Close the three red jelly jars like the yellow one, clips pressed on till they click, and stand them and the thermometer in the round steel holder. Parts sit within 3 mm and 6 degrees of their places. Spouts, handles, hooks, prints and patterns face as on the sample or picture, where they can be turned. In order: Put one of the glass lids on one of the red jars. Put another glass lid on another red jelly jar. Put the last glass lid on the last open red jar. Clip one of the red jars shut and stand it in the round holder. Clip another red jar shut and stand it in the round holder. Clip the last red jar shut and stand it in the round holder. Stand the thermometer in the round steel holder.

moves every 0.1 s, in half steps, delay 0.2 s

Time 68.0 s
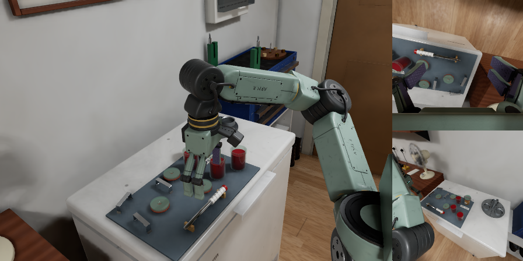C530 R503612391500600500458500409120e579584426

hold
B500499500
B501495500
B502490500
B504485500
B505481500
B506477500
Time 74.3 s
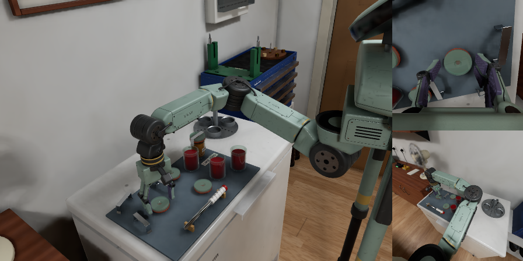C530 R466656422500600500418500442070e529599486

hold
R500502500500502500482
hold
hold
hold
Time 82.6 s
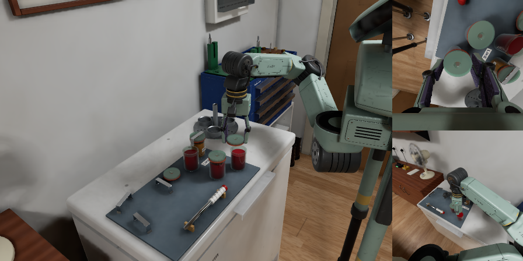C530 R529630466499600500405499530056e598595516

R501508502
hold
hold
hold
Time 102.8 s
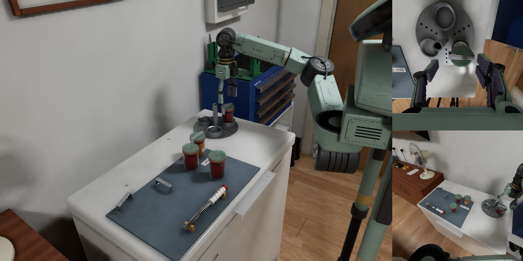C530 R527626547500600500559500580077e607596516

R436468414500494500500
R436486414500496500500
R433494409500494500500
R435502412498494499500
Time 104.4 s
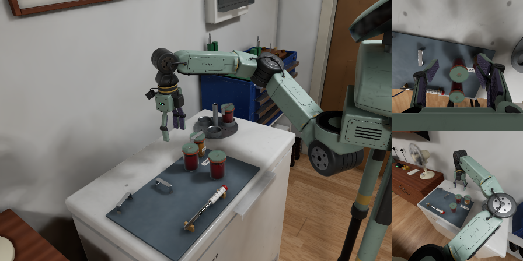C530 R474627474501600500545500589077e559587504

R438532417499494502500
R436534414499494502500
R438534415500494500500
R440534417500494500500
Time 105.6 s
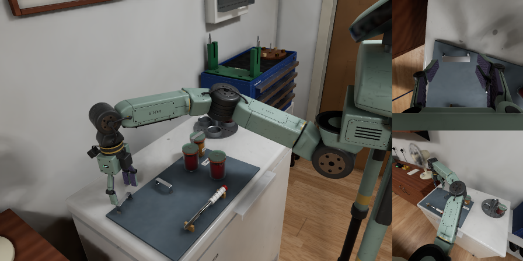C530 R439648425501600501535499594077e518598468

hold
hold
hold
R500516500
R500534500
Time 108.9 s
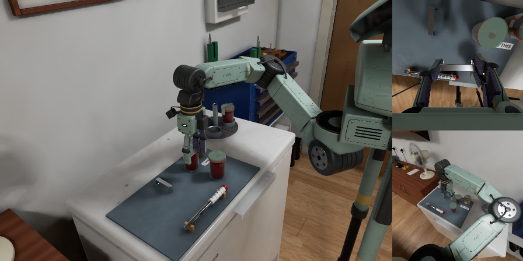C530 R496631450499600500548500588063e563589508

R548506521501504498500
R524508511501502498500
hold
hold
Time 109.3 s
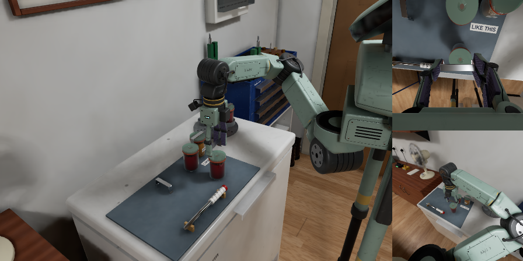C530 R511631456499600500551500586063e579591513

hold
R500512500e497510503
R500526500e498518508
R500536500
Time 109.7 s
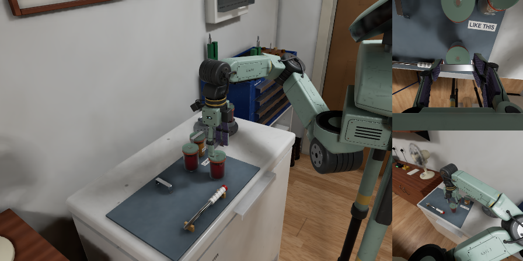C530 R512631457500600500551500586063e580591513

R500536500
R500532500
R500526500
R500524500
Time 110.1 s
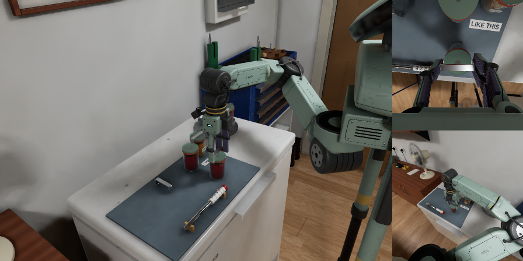C530 R512639457500600500551500586063e579594515

R500522500
R500526500
R500532500
hold
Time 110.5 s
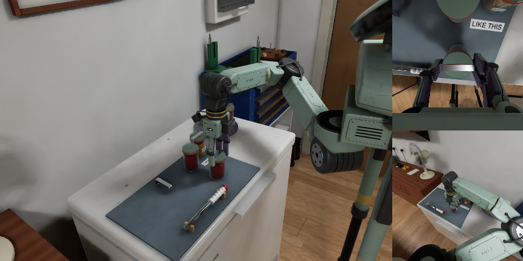C530 R512641457499600500552500586063e579596515

hold
R500526500
hold
R500524500
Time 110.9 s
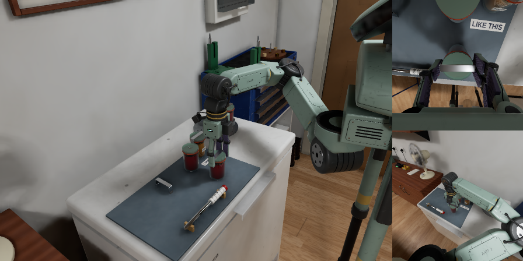C530 R512642457499600500552500586063e579596516

R500506500
R499482502
R499444510
R500408523500502500500
R499404543500504500500
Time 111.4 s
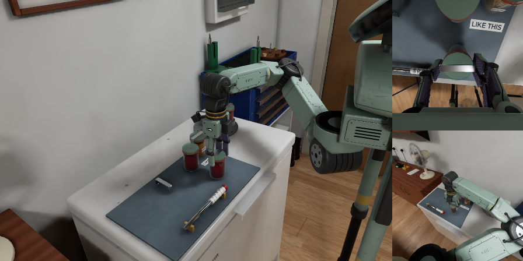C530 R512640457500600500551500586063e580596515

R495412563e516482494
R493426581500502500500e517492498
R492440591502504501500e516496500
R492452599e518494501
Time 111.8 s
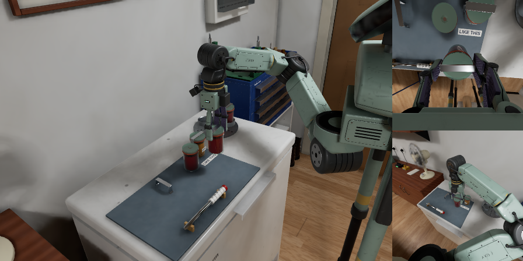C530 R511620468500600499553501585063e583590513

R494464600500502500500e529478493
R492470606500502500500e527476491
R491476608502504501500
R490482607
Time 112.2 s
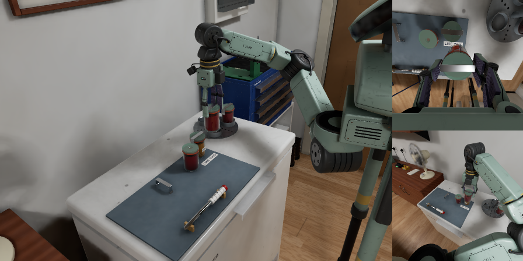C530 R509611489500600499555501584063e587588513

R491486609502504501500
R491490609
R491492608502502501500e485496496
R489494609502502501500e479490492
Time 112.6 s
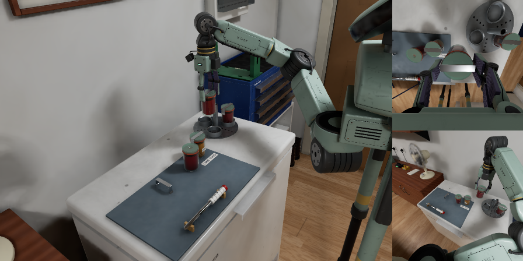C530 R507607512500600499557501582063e588587513

R490496611504504501500e471490492
R490500607e463496492
R491510603502502501500e456502492
R491540587502502501500
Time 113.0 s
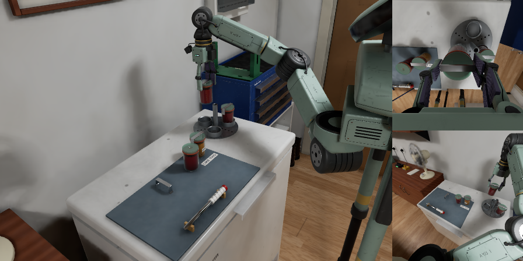C530 R506606535500600499559501581063e583586512

R492572566504504501500
R495594542
R496598524502502501500
R498580508500502500500
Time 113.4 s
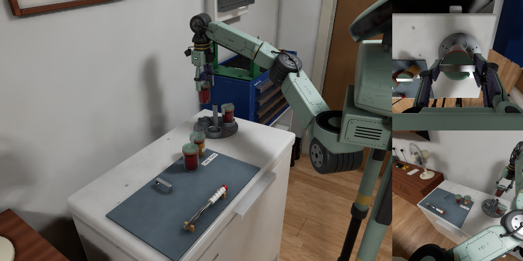C530 R504617552500600500560500580063e577590512

R499556502
R500528500
hold
hold
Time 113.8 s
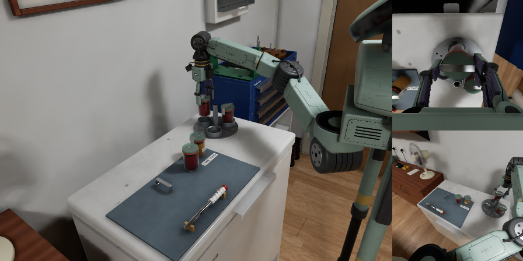C530 R503633554500600500561500579063e581598516

hold
R500510500
R500526500
R500532500
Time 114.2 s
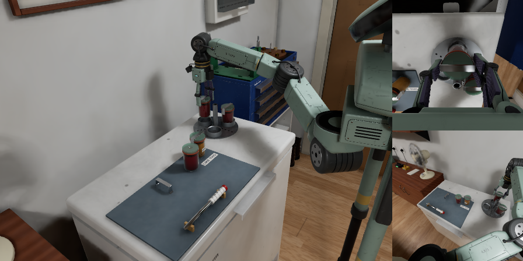C530 R503633554500600500561500579063e581599517

R500530500
R501526498
R501522498
R500512500
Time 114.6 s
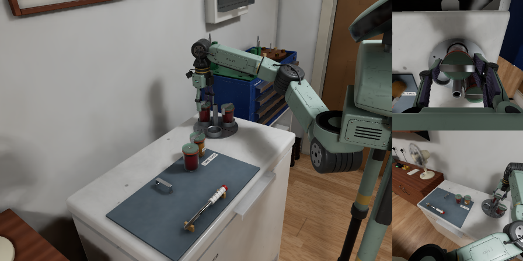C530 R503640554500600500561500579063e583602518

hold
hold
R500502500500500500514
hold
R500500500
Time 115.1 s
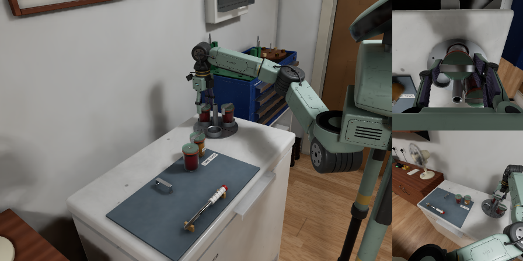C530 R503642554500600500561500579063e584604518

R500494500
R500480500
R501460498500498500500
R497432489500486500500
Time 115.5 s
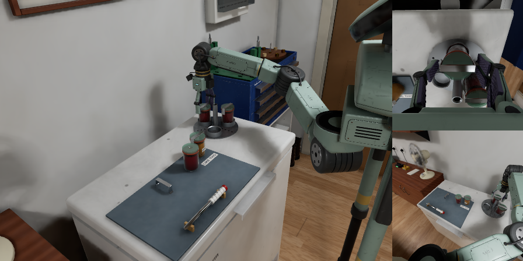C530 R503642554500600500561500579077e584603518

R490412475500474500500
R481416447501466498500
R474436427501464498500
R468460411500464500500
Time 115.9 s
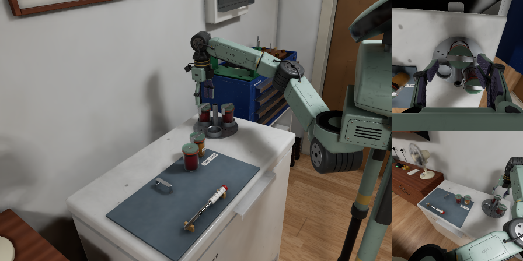C530 R503629551499600500553500585077e581597516

R469476402500466500500
R466490395498464499500
R466502397498464499500
R465512399498464499500
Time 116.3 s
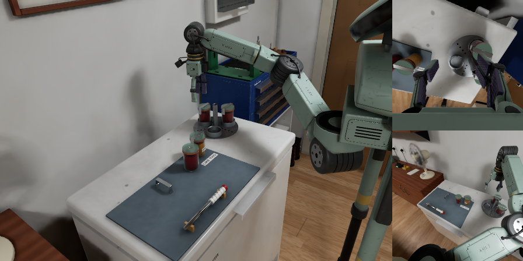C530 R497619533500600501529499596077e578592513

R464516397498464499500
R466520397498466499500
R466524397500464500500
R467526400499464502500
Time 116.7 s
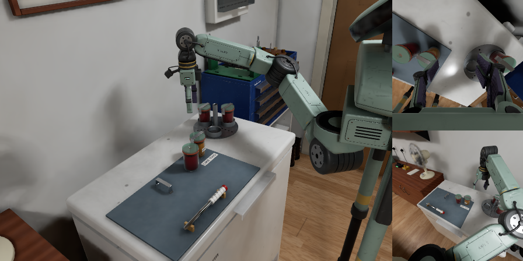C530 R489620511500600500502500600077e573592512

R465528399498464501500
R467532402498466499500e449522488
R467534402498466499500
R468536404498464499500
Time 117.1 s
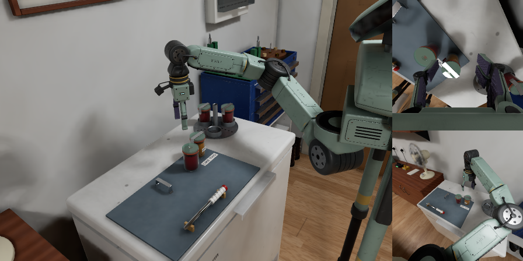C530 R482627487500600500473500596077e562595510

R468538404500464500500
R468540404500464500500
R467544402499464502500
R467546406498464501500
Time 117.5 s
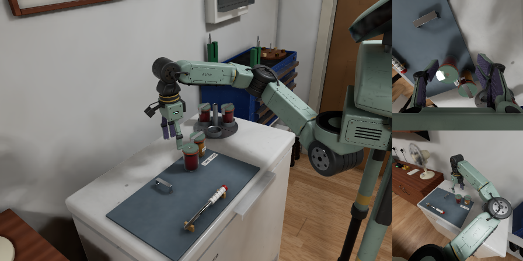C530 R475635466501600501449500586077e550599505

R470548413498466501500
R479542434500474500500
R487532457500482500500
R493516481
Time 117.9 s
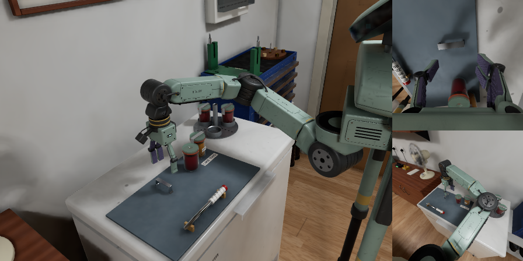C530 R469643449500600500431500572077e541602499

R498506493499496502500
hold
hold
hold
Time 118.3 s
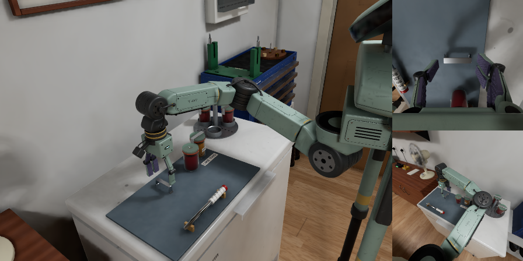C530 R467648443500600500425500566077e537604497

hold
R499516502
R499534502
R499542502
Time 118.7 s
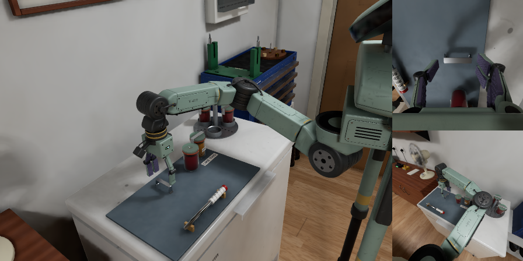C530 R467648443500600500424500566077e537604497

R500538500
R500524500
R500508500
hold
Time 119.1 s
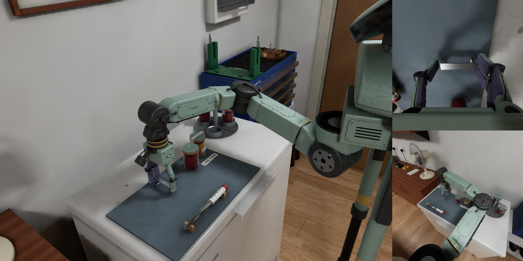C530 R467656443500600500424500566077e537608498

hold
R500500500500500500476
R500502500
hold
hold
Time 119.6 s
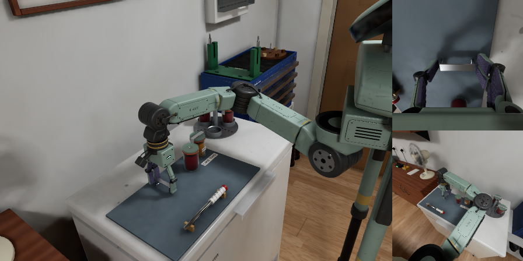C530 R467656443500600500424500566075e537609498

hold
R500496500
R500478500500496500500
R503456503500488500500
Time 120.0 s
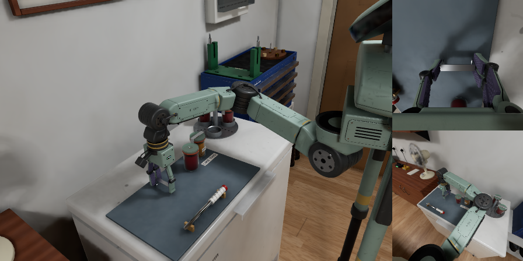C530 R467656443500600500424500566063e537609499

R511432513500476500500
R520420524500466500500e528448505
R531422538501462498500e542448513
R543432549501462498500
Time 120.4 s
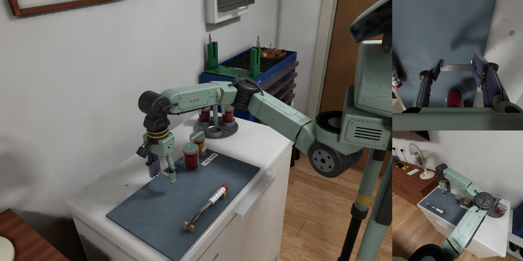C530 R469646445499600500417499555063e539605498

R550446559499462498500
R554456567500460500500
R558470570500460500500e574480534
R558484570501462498500e578482534
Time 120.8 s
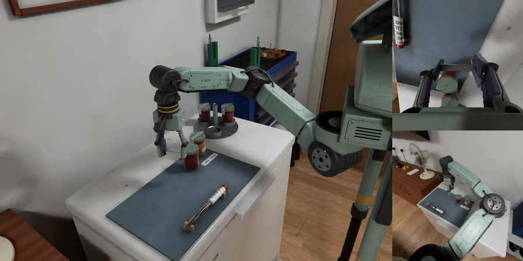C530 R478632456500600500405500530063e549597503

R547500556501470498500
R532514536501478498500
R514514516501488498500
hold
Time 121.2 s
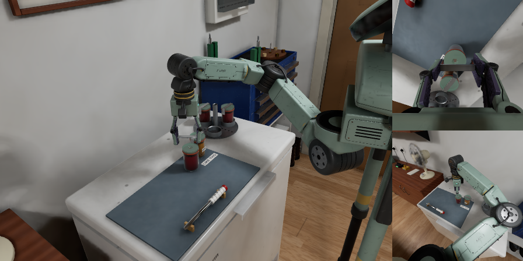C530 R489630469499600500400499505063e563596511

hold
R500500500
hold
hold
hold
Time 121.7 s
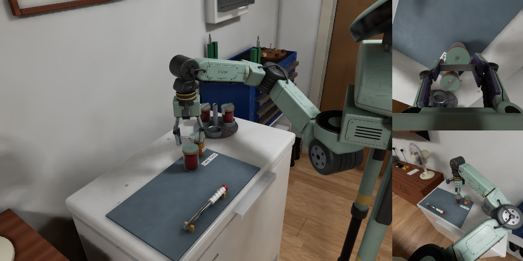C530 R490631470500600500400500502063e565598512

R499500502
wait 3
R501514498
R501528498e508494500
R500536500e516486500
R500534500e512492501
